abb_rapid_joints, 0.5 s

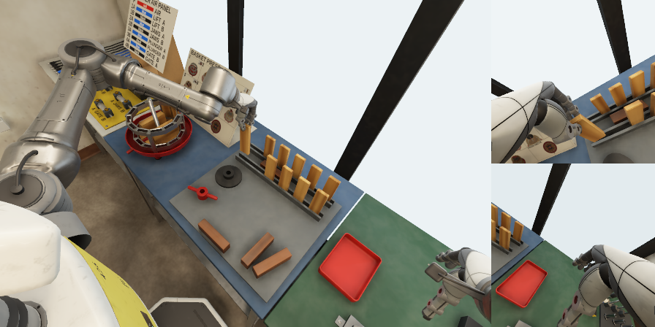R joints 69 95 -53 112 -96 67 -141, 558 -361 304, 0 0 -100, 100 0 0, 104, tips 9 -10 133, 25 112 135, 7 113 135, -11 113 131. L joints 81 73 -81 121 56 -70 83, 667 264 231, 0 0 -100, -99 -15 0, 7, tips 16 -38 134, 26 -60 136, 7 -61 135, -11 -44 62. Torso joints 746. Base. Camera 211 -175 782, 47 44 -77, 71 -70 3
T_ROB_R: MoveAbsJ [68.8,95.0,-53.0,111.9,-96.1,67.1,-140.9], vmax, fine, tool0;
T_ROB_R: g_MoveTo 103.7;
T_ROB_R: Set_thumb [8.8,-10.0,133.1];
T_ROB_R: Set_index [24.9,112.3,134.9];
T_ROB_R: Set_middle [6.5,112.7,135.3];
T_ROB_R: Set_ring [-11.4,113.1,131.3];
T_ROB_L: MoveAbsJ [81.4,72.8,-81.0,120.5,56.4,-70.2,83.0], vmax, fine, tool0;
T_ROB_L: g_MoveTo 6.9;
T_ROB_L: Set_thumb [16.4,-37.5,134.1];
T_ROB_L: Set_index [26.1,-60.3,135.5];
T_ROB_L: Set_middle [7.1,-61.1,135.3];
T_ROB_L: Set_ring [-11.1,-44.5,61.8];
Set_torso [746.0];
Set_base [0.0,0.0,0.0];

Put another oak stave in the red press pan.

T_ROB_R: MoveAbsJ [68.8,95.0,-53.1,111.8,-96.2,67.1,-140.8], vmax, fine, tool0;
T_ROB_L: MoveAbsJ [81.3,85.9,-80.2,122.3,60.9,-72.6,84.5], vmax, fine, tool0;
T_ROB_L: g_MoveTo 0.0;
T_ROB_L: Set_thumb [18.2,-54.9,128.0];
T_ROB_L: Set_index [23.8,-50.3,131.7];
T_ROB_L: Set_middle [6.2,-53.9,131.5];
T_ROB_L: Set_ring [-11.1,-46.0,60.6];
Set_torso [747.1];
